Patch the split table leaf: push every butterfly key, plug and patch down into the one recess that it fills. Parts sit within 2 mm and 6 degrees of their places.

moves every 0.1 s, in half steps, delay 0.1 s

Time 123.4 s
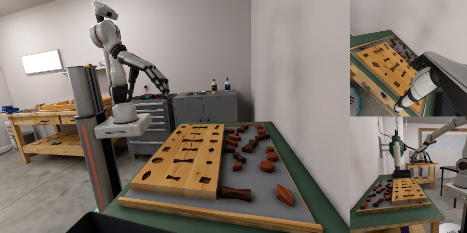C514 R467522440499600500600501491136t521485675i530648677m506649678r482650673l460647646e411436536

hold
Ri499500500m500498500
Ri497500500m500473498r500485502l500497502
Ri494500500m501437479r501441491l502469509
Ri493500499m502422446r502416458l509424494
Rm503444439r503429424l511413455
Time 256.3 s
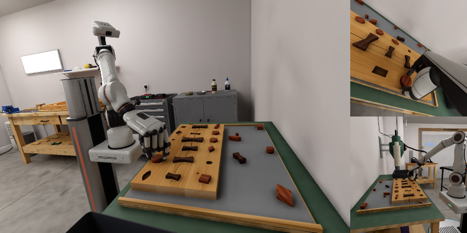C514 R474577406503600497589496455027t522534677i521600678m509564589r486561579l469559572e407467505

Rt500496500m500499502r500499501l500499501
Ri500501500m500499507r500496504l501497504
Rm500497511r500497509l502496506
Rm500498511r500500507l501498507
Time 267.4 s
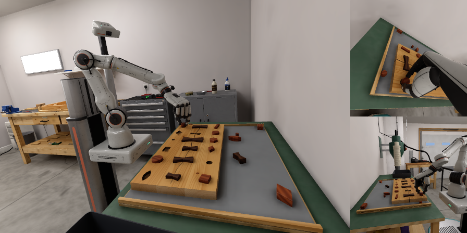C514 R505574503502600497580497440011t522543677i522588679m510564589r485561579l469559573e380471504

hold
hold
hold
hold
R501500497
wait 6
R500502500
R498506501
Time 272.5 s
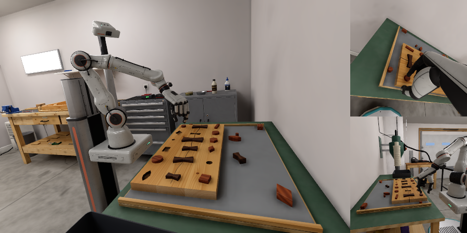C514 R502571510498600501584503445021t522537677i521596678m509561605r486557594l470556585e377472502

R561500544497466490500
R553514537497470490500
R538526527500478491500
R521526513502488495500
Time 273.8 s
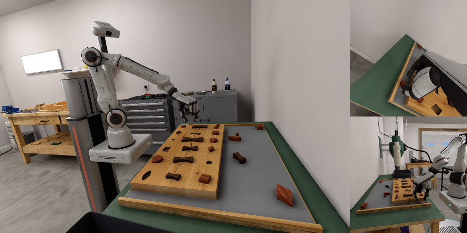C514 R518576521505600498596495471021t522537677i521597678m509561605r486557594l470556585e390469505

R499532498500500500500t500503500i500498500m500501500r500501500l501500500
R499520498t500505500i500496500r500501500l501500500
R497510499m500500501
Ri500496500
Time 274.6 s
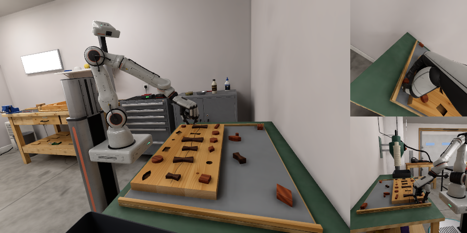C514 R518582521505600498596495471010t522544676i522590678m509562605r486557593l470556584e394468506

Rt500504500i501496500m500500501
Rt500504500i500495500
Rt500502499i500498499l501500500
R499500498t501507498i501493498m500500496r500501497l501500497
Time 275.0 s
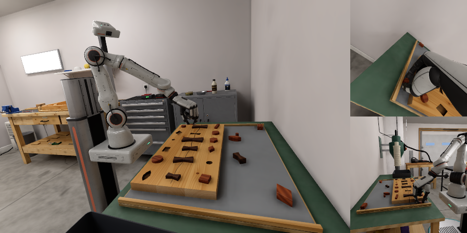C514 R518582521505600498596495471006t521547677i522588678m509562606r486557594l470556585e394468506

Rt501511496i501489496r500500496
Rt501512497m500499495r500500496l501501496
Rt501512497i501489497m500500495r500500496l501501496
Rr500500496
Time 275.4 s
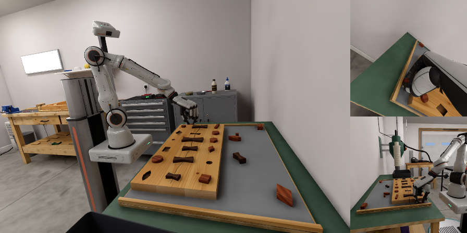C514 R518582521505600498596495471005t521548676i522586678m509562602r486557590l470556582e394468506

Rm500500496r500500496l500501497
Rm500500496r500501496l500501497
R499496498
R499484498m500500496r500501496l500501497
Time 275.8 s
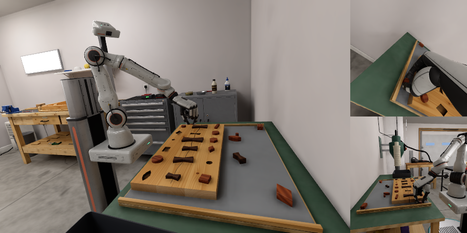C514 R518582521505600498596495471005t521548676i522586678m509562598r486557586l470557578e394468506

R500468496m500500496r499501496l500501497
R499450482500498500500
R499442462m500501496r499502498l500501498
R502454430500496500500
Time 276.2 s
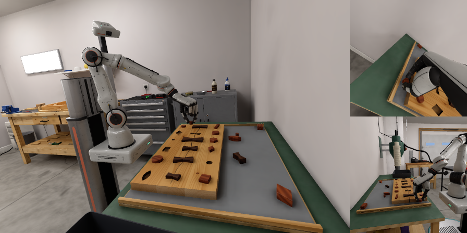C514 R518576519505600498596495472005t521548676i522586678m509562592r486558581l469559574e390469505

R502478405500494500500
R504492395500494500500m500501499r500502499
R505496397498494501500
R504498395497494499500
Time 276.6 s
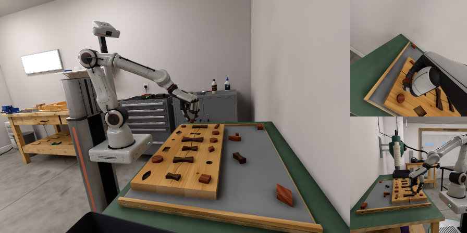C514 R518569501505600499597495475005t521548676i522586678m509563589r486560580l469559573e385470510

R501500394497494499500
R501500394497494499500
R503500391497494499500
R503500391498494501500
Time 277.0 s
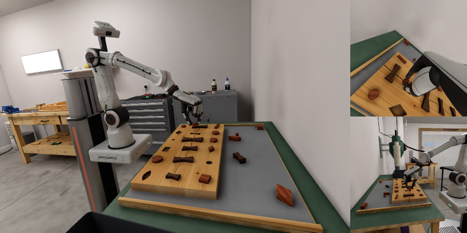C514 R519569481505600499598495479006t521548676i522586678m509564589r486561580l469559573e393469514

R502500392498496501500
R503500393497496499500
R503500393497494499500
R502500392497494499500
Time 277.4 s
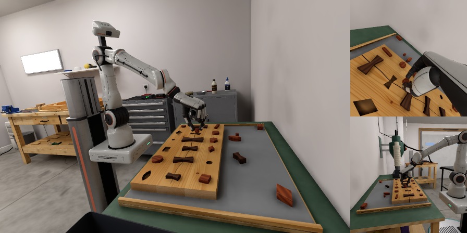C514 R520569455504600500599496484006t521548676i522586678m509564589r486561580l469559573e405467509

R503500393497494499500
R504498395498494501500
R503498393498496501500
R502500392497496499500
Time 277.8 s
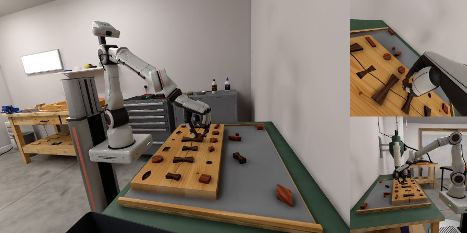C514 R521569431504600500599496489006t521548676i522586678m509564589r486561580l469559573e417469498

R502500396497494499500
R502500396498494501500
R503500393498496501500
R502510412497496499500
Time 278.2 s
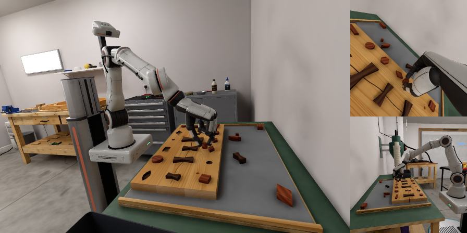C514 R522570408503600500600497494006t521548676i522586678m509564589r486561580l469559573e426474483

R501520436
R500522463
R499516487499500498500
R500506500
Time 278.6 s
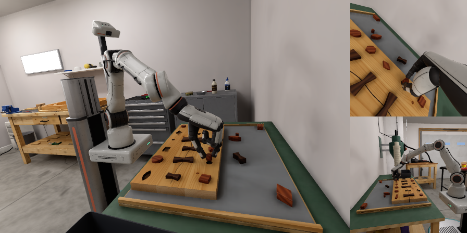C514 R522573392503600500600497496006t521548676i522586678m509564589r486561580l469559573e432480471

R499500503
R499498503497500499500
hold
hold
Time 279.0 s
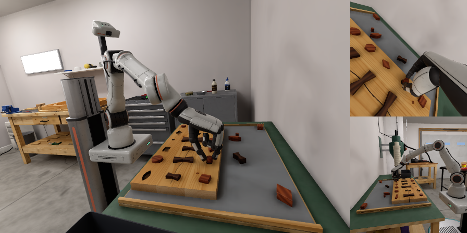C514 R523575392504600499600496497006t521548676i522586678m509564589r486561580l469559573e432480471

hold
hold
R497496504
R496496505
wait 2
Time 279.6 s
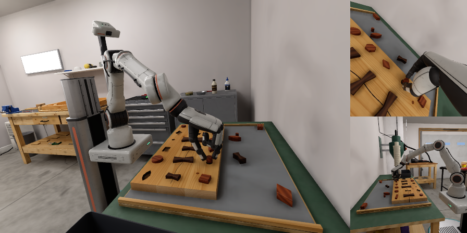C514 R522574392504600499600496497006t521548676i522586678m509564589r486561580l469559573e431480471

hold
hold
hold
R499498503t500511497
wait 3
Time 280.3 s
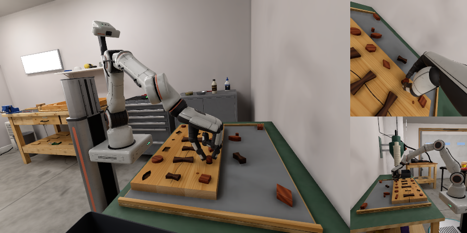C514 R522574393504600499600496497006t521548676i522586678m509564589r486561580l469559573e431480471

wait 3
R498500501503500501500
R498504501
R498506501
R498504501
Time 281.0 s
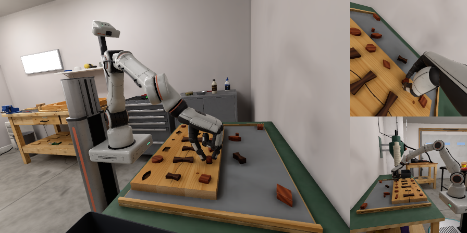C514 R522575393503600500600497497006t521548676i522586678m509564589r486561580l469559573e432480470

R498504501
R498506501
hold
hold
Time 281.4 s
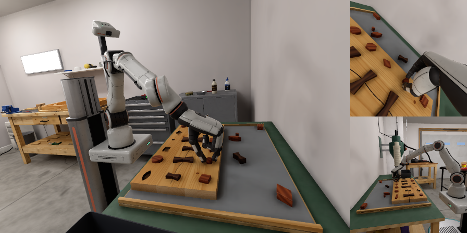C514 R522577393503600500600497496006t521548676i522586678m509564589r486561580l469559573e432481470

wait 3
Rt500506498i501494498
Rt500499500i500499500
Ri500501500
Rt500499500i500502500
Rt500498500i500502500
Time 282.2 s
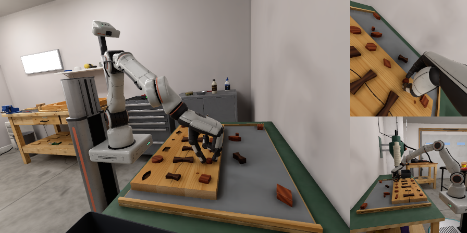C514 R522577393503600500600497496008t521547676i522588678m509564589r486561580l469559573e432480470

Rt500497500i499502500
Rt500492500i499506500m500498506r500499502l501498503
Rt500491500i499505500m500499506r500497509l500498504
Rt501491500m500498511r500499507l501497508
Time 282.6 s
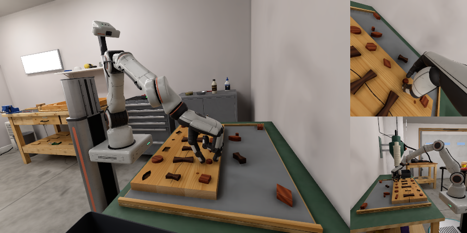C514 R522577393503600500600497496014t521542676i521592678m509563592r486560581l469558574e432481470

Rt501494500m500500507r500499504l500499505
R499494503t501494501i500502500m499501506r500500503
R497484504m499500503l500500502
R492476502499500503500t500500501i500501500m499500503r500500503l501500502
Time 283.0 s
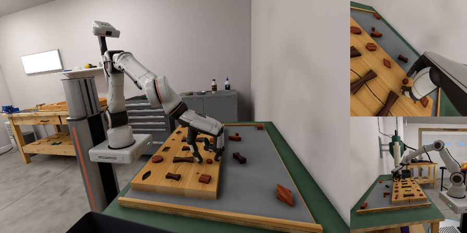C514 R522576393503600500600497497024t522534677i521596678m509562601r486558588l469557580e432480470

R483476503500500504500t500503500m500500503r500500503l501500502
R476484502500500509500t500504500m500500503r500500503l501500502
R470494503500500512500l500500502
R474504503500500509500m500500502r500499502
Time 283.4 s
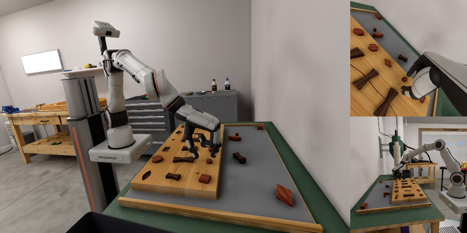C514 R518572393499600500600501496022t522536677i521597678m509562604r486558592l470556583e431479472

R485510502501500506500l501499501
R494510501l501499501
hold
hold
hold
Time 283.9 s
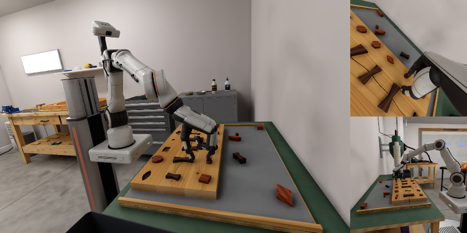C514 R515574393495600500600505496021t522536677i521596678m509562605r486557594l470555584e430479472

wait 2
R505492504498498501500i500499500
R516482507500496500500
R540476514499494498500
R564482521500490496500
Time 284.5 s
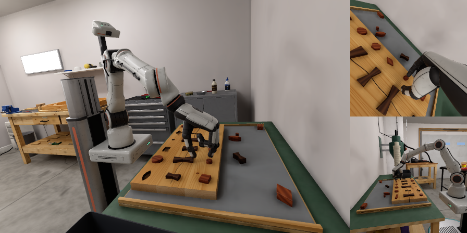C514 R518572394496600500600504498021t522536677i522596678m509562605r486557594l470555584e431479472

R585490526501486493500
R595496527501484493500
R596500529500484491500
R593504528500486491500
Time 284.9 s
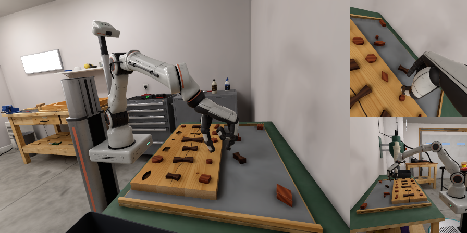C514 R537570399499600500600501509021t522536677i522596678m509562605r486557594l470555584e438483469

R577514524500488491500
R558524518501492493500
R530524509502496495500
R509518504
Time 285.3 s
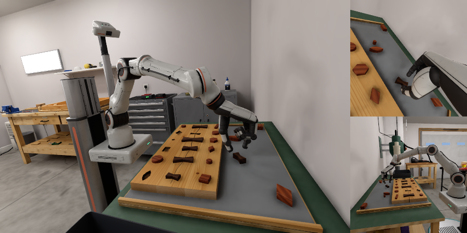C514 R553574404503600501599497517021t522536677i522596678m509562605r486557594l470555584e448490466

R498508501
R498502501
R498500501499500498500
hold
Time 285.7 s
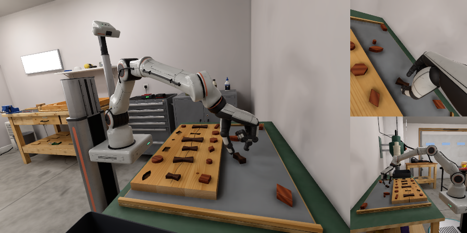C514 R554576404504600501598496517021t522536677i522596678m509562605r486557594l470555584e448491465

R498498501
hold
hold
hold
R498502501t500502499i500499499
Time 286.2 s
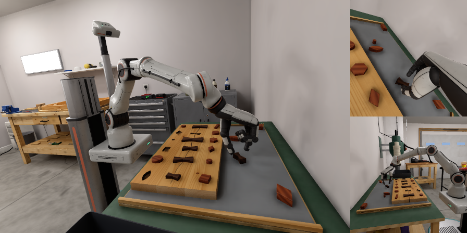C514 R553576404505600501598495517021t522536677i522596678m509562605r486557594l470555584e448491465

R498506501t500506499i501495499m500500499r500500499l500500499
R497510502t500503500i500497500m500501500r500500501l501500500
R497510502t499504500i499497500l500500501
R498510501t499503500i499497500m500500501r500500501l500500501
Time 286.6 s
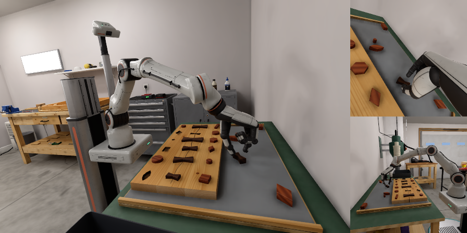C514 R553578404504600501598495517016t522540677i522593678m509562605r486557594l470555584e449492465

R500512500t500504500i500496500
R498516501t500504500i500496500
R499516503t500504500i500496500
R499508503t500504500i500496500
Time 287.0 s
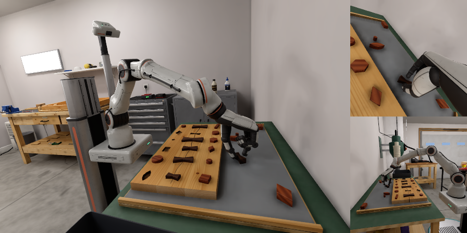C514 R553581404504600501598495517010t522544677i522590678m509562606r486557594l470555585e449492464

Rt500502499m500500499r500500499l501500499
Rt500506498i501494498m500500496r500500496l501501497
Rt500503500i501496500m499500500r500500499l501500500
R498498501m500500501r500500501l500500501
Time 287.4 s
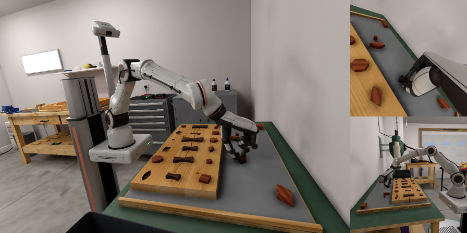C514 R553582404505600501598495517001t522550675i523583677m509562603r486557592l470556583e449492464

Rt499496501i499503501
Rt500501499i500499499m500500499r500500499l500500499
Rt501507498i501494498m500499495r500500496l501500496
R498498501t501509498i501492498l501501496
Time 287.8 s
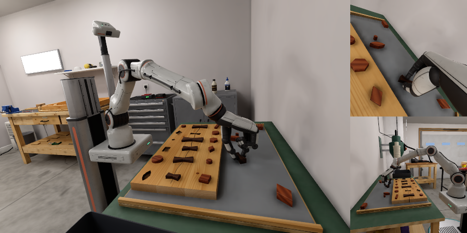C514 R553582404505600501598495517002t521549676i523583677m509562605r486557593l470555584e449492464

Rm500500495r500500496l501501496
Ri500493498m500500495r500500496l501501496
Rt500507498r500500496
Ri501494498m500500496r500501496l500501497
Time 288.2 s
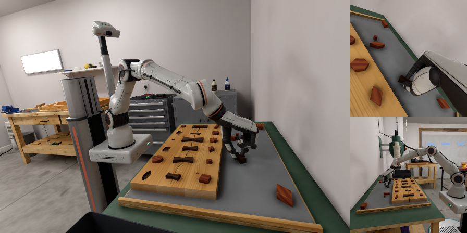C514 R553582404505600501598495517000t522551676i523581677m509562599r486557588l470556579e449492464

Rt501508498i501494498m500500496r499501496l500501497
Ri501493498m500500496r499501496l500501497
Rm500500496r499501496l500501497
R498496501t501509498m500501496l500501497
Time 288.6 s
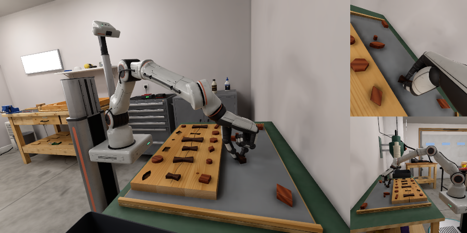C514 R553582404505600501598495517000t521552676i523581677m509562593r486558583l470558575e449492464

R498484501i501492497r500502498
R497466504t501510497m500502498l500501499
R493446516500496500500i502490497r500502499
R482438530498488501500
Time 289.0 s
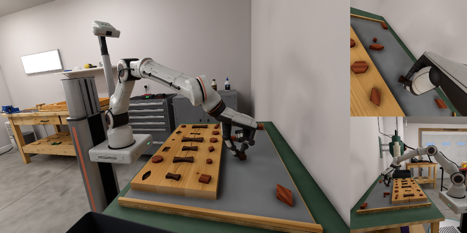C514 R553578404505600501598495517000t521552676i523581677m509564590r486559580l469559572e449492465

R471452555500478500500t501511497m500500499r499502499
R460472577501470502500i501489497
R454490587501464502500
R454496590501462502500
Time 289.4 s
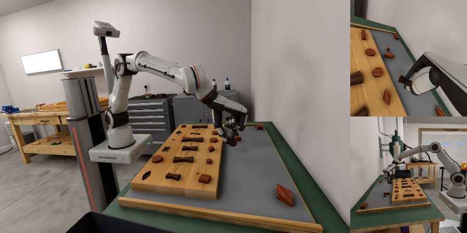C514 R547569417505600500594495535000t521553676i523581678m509564589r485561579l469560572e444485471

R452500591504462503500
R452500591504464503500
R453500588502464503500
R454500590503462505500
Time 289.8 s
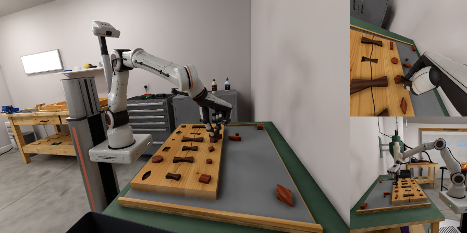C514 R536569436505600501581495559000t521553676i523581678m509564589r485561579l469560572e438479479

R454500590505462504500
R454500590504462503500
R452500591502462503500
R454504587502464503500
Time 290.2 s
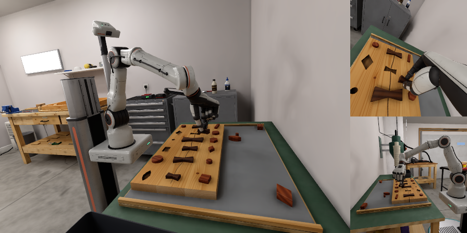C514 R527569455504600502561496579000t521553676i523581678m509564589r485561579l469560572e433474486

R463514573505470504500
R472522552505478504500
R483522528
R494516510501496502500
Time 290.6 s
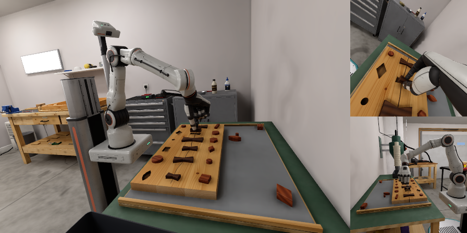C514 R519572469502600503544497589000t521553676i523581678m509564589r485561579l469560572e430472491

R499508503
R498502501503500501500
hold
hold
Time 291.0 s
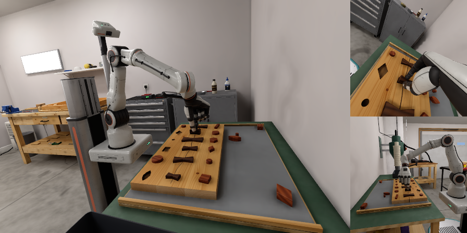C514 R519574470501600504544496590000t521553676i523581678m509564589r485561579l469560572e431473491

hold
hold
hold
R499500498
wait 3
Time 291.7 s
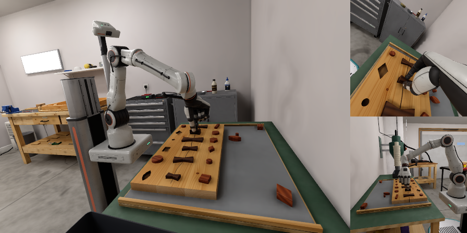C514 R519574470501600504544496590000t521553676i523581678m509564589r485561579l469560572e431473491

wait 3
R496500500502502499500
R496502500503502498500
R497504499
R498506501
R498508501
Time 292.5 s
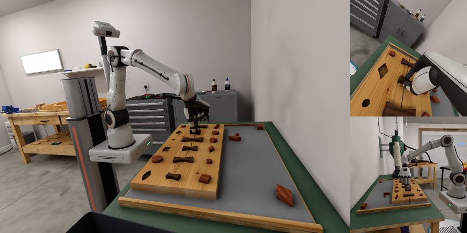C514 R519575470502600506545494589000t521553676i523581678m509564589r485561579l469560572e431473491

R498506501
R497504499
hold
hold
